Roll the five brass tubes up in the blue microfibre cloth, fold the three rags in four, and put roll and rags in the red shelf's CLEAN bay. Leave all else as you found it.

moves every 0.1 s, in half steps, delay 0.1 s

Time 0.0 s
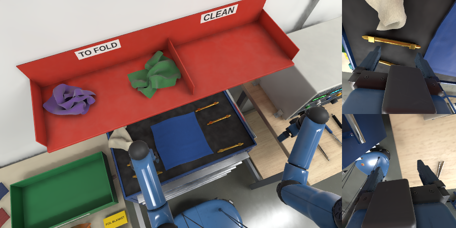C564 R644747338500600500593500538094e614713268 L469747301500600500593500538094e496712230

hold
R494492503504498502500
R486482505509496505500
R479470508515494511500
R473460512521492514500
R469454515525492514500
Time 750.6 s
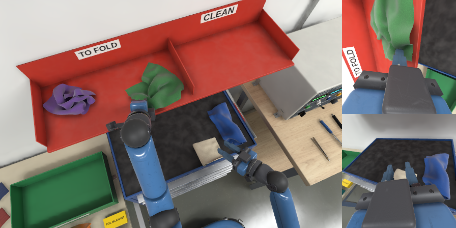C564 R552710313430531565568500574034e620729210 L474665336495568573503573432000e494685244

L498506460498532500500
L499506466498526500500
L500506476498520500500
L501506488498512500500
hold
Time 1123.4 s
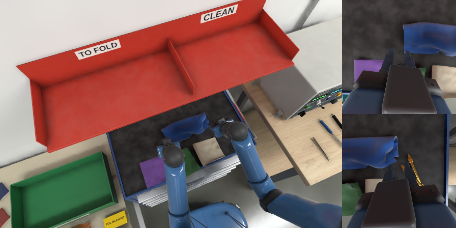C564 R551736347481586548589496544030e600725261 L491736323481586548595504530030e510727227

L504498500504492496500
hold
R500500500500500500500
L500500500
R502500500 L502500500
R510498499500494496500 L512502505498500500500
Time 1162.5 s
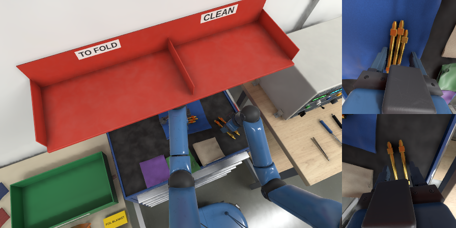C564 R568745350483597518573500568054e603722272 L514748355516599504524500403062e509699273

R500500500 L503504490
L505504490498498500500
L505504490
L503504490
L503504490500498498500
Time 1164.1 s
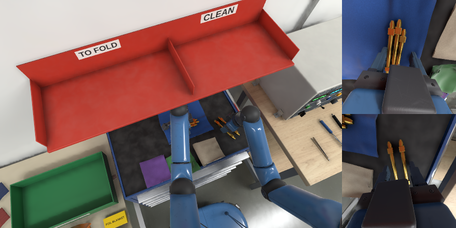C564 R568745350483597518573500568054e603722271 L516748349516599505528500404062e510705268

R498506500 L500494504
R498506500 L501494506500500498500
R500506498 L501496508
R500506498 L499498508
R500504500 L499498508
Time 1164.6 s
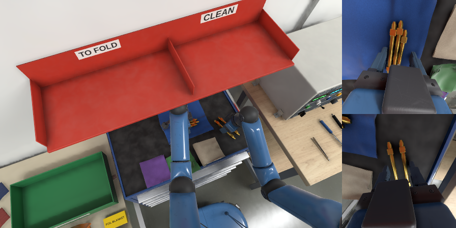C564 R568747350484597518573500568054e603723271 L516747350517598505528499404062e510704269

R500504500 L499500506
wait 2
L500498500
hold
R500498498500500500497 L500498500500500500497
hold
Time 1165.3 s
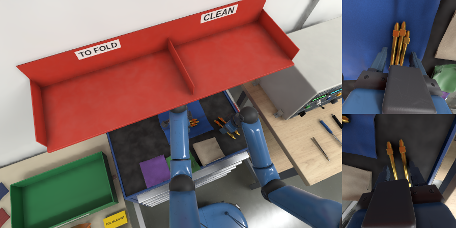C564 R568748350484597518573500568054e603723271 L516747351517598505528500404062e509702270

R500500500
L500500500500500500497
R500500500500500500497
L500500500500500500497
R500498500500500500497
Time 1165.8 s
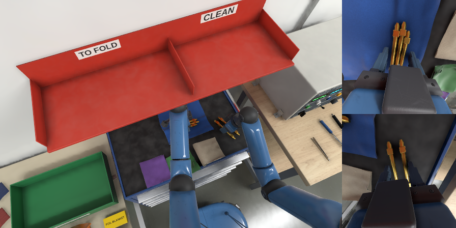C564 R568748350484597518573500568048e603723271 L516747352517598505528499404056e509702270

L502500498500500500497
R500500500500500500497
L500498500500500500497
R502500498500500500497
L500500500500500500497
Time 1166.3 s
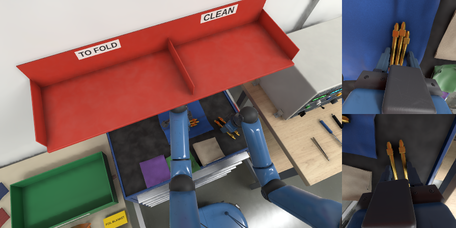C564 R568748350484597518573500568042e603723271 L516747352517598505528499404047e510702270

R500500500500500500497
L500500498500500500497
R500498500500500500497
L500498500500500500497
R500498500500500500497
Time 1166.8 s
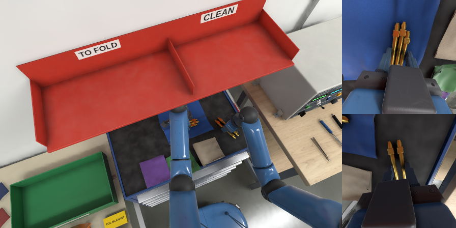C564 R568748350484597517573500568033e603723271 L516747351517598504528499404041e509702270

L500500500500500500497
R500500498500500500497
L500500498500500500497
R500500500500500500497
L500500500500500500497
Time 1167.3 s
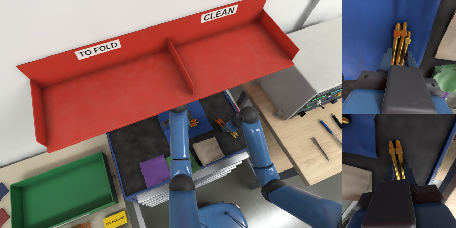C564 R568748350484597517573500568027e603723271 L516747352517598504528499404037e509702270

R500500500500500500497
hold
R500500500500500500497
R500500500500500500497
hold
hold
R500500500500500500497
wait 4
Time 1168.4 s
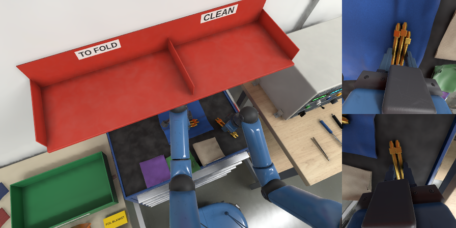C564 R568748350484597517573500568024e603723271 L516747352517598504528499404037e509702270

hold
hold
hold
hold
hold
hold
hold
hold
hold
hold
hold
hold
hold
hold
hold
hold
hold
hold
hold
hold
hold
hold
hold
R500500500500500500494 L500498500500500500494
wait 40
L500498500
L500496502
L499494508500498500500
L497494514500496500500
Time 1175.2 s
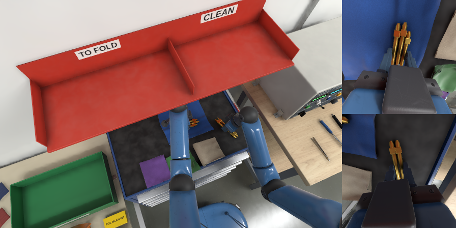C564 R568748350484597517573500568024e603723271 L516747352517598504529499404036e509702270

L496496520500496500500
L494498527500496500500
L493498529500494500500
L494498527500494502500
L496500520500496502500
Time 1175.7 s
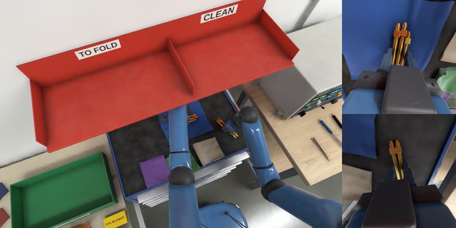C564 R568748350484597517573500568024e603723271 L515746359517598505533499406036e509696276

L497502512502498500500
L499502506
L500504502
hold
hold
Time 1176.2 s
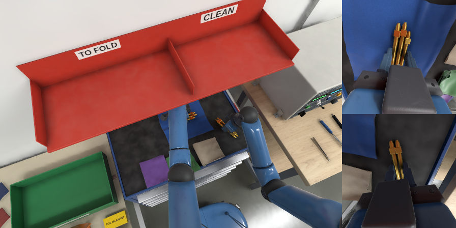C564 R568748350484597517573500568024e603723271 L514747361517598506534500406036e509693278

hold
hold
hold
L500500498500500500514
L500500500500500500510
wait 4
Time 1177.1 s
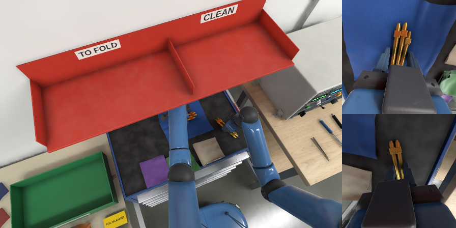C564 R568748350484597517573500568024e603723271 L514747361517598506534500406046e509693278

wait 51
R500498498 L498496498500500500497
R500496498 L498492498502500498500
R500492500 L498488498506500497500
R500490500 L498486496506500497500
R500490500 L498484498506500495500
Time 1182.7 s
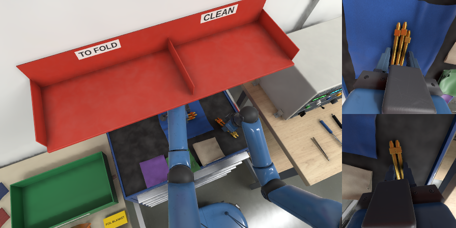C564 R568747350484597517573500568024e603722271 L514745361518598508534502406043e508695277

R498490500 L498486498506500495497
R494492503500496500500 L493488493506500497500
R488492505500490500500 L491490489506500497497
R479492508500482500500 L486494483506500495500
R471492511500476500500 L482496478504500496497
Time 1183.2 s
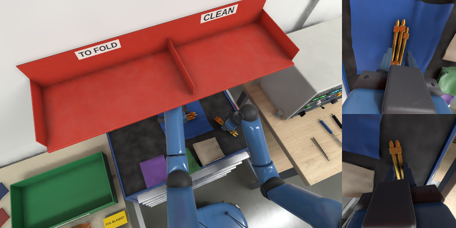C564 R566745351483597516569500572024e602722273 L512742359521597514534506406037e507699273

R467492513500474500500 L480498474504500498500
R467492513500474500500 L482498474504500498497
R469492513500474502500 L481498472504500498500
R469492513502474502500 L481498472504500498497
R467492511502474500500 L482498474504500498500
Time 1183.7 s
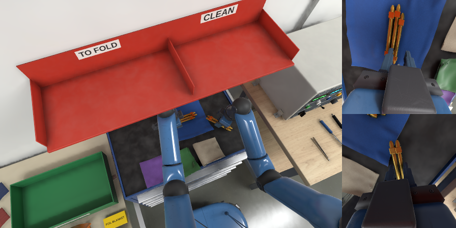C564 R557743354479597511549500587024e598718279 L506741352524596518535509407028e504706266

R463492509500474500500 L482498474504500498497
R459494512500474500500 L485500471
R457496510500474500500 L485500471
R455496508500474500500 L485502471
R455496510500474500500 L487502469
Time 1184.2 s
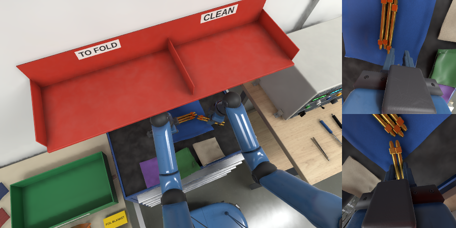C564 R546742357477597506525500597024e593713286 L502741344525595520535510407025e502711259

R455496510500474502500 L489500469
R455494508500474502500 L487500471500502500503
R455494508502474500500 L488502473
R455496508502474500500 L490502473
R454498504500476500500 L492502477496500500500
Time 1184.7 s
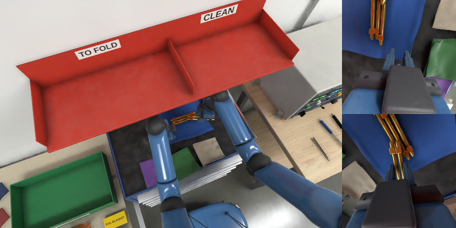C564 R533741360476597500500500600024e585706292 L499742336525595520534511407025e501715253

R456498502500476500500 L496504480496498502503
R456500500500478500500 L503504486494498503497
R456500500500480502500 L505504488494500503500
R454500498500478502500 L505504490494500505500
R456500498500480500500 L505506490494500505500
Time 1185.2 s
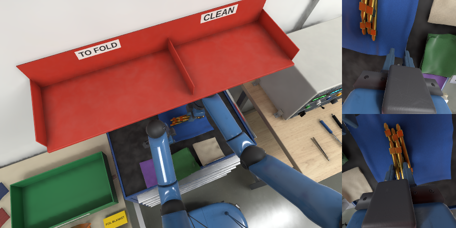C564 R520742360477597494478500597024e578698297 L498743332523596516535507407025e502717250

R464500499500484500500 L503504492496500502500
R474498500502488500500 L501502494496500502500
R488498501502494500500 L502500496
L502500498500500500503
R500498498
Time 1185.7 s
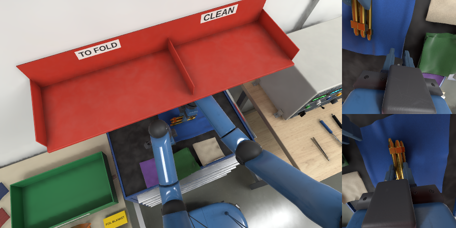C564 R513742360478597492466500594024e572690300 L499744330521597513535505406025e503717250

R500498498
hold
L500498500500500500497
hold
hold
hold
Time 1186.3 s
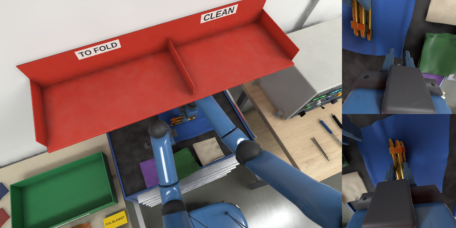C564 R513742360478597492466500594024e572691300 L499744330521597513535505406025e503717250

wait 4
L500500500500500500503
hold
hold
hold
L500498498500500500497
